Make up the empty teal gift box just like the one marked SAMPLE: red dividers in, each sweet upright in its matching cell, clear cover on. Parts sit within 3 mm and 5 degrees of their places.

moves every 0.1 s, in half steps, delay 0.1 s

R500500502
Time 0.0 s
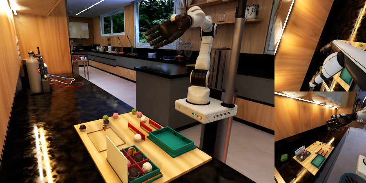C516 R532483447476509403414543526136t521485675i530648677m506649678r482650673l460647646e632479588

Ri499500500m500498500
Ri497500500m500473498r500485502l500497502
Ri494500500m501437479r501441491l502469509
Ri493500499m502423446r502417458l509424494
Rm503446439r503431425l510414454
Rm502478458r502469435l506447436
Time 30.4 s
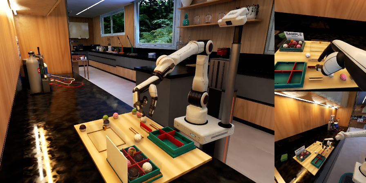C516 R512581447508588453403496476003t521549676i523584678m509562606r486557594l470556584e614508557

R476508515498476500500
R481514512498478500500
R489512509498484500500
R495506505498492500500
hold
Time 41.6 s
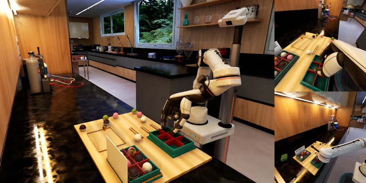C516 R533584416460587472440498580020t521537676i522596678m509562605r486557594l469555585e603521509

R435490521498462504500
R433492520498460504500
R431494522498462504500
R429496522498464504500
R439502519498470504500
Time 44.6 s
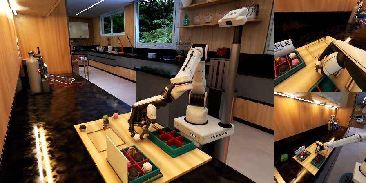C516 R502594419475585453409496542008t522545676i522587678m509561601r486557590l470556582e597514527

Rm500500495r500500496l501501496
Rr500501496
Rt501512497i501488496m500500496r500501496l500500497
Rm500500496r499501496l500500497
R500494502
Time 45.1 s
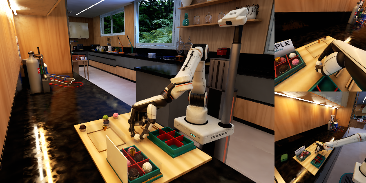C516 R503594419475585453409496542008t522545676i522587678m510561595r486558584l470557576e597514527

R502488502m500501496r499501497l500501497
R506478503
R516470500
R537464496m499502498r500502498l500501499
R562462489
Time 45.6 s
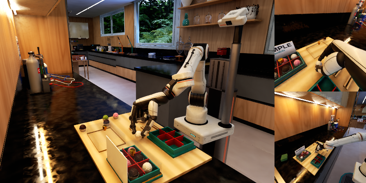C516 R505590418475585453409496542008t522545676i522587678m510563590r486559581l469558573e598514528

R582464485
R591472482
R595478481
R595484481
R595488483500498500500
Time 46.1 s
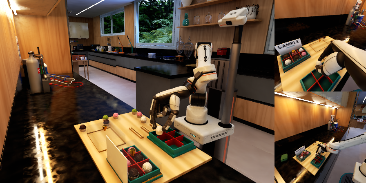C516 R528582413474585453409496542009t522545676i522587678m509564589r486560579l469559572e604512531

R595494483
R580506483
R558518487
R535518494
R514508500
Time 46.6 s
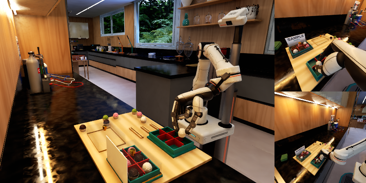C516 R548583408474585453409495542009t522545676i522587678m509564589r486560579l469559572e609512530

hold
hold
R500508500500498498500t501510497i501490497
R498516500500498496500t501509498i501491498
R498522502t501508498i501492498
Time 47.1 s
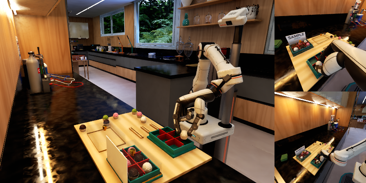C516 R549585408476585453409496541009t522545676i522587678m509564589r486560579l469559572e609512529

R500520502
R502516502t501507498i501492498
R502510502
R500506502i501493498
R500504502
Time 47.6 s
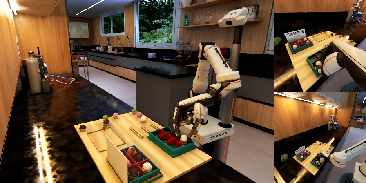C516 R549590408476585453409497541010t522545676i522587678m509564589r486560579l469559572e609512528

hold
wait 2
Rt501504499i501497499
Rt500499500i500499500
Ri500501500
Rt500499500
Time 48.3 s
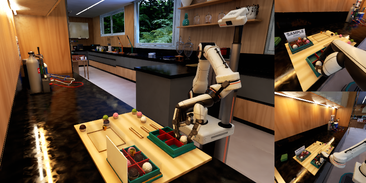C516 R549590408476585453409497541011t522543677i522588678m509564589r486560579l469559572e609512528

Ri500501500
Ri499502500m500498506r500500504l501498504
Rm500498507l501498505
R500492502t500495500i499507500m500499507r500500504l501498505
R500482504t500494500i499509500m500500507r500500504l501499505
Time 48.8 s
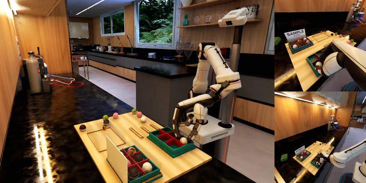C516 R549590408476585453409497540011t522543676i522590678m509562594r486560583l469557576e609512528

R492474517m500500507r500496506l501499506
R477472540500496500500t500497500i500502500m500500507r500497506l501499505
R462474564500492500500t500499500i500499500m500500503r500498505
R452478581502490500500m500500503l500500502
R447484590502490500500r500500503
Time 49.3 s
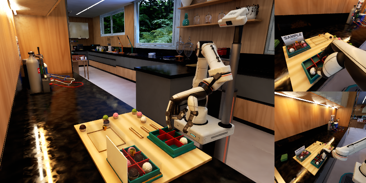C516 R543584418478585453407497537021t521537676i521597678m509562603r486557591l470555583e609510537

R445488592502490500500
R445490594502490500500
R445492594502490500500
R445494594502490502500
R445496594502490502500
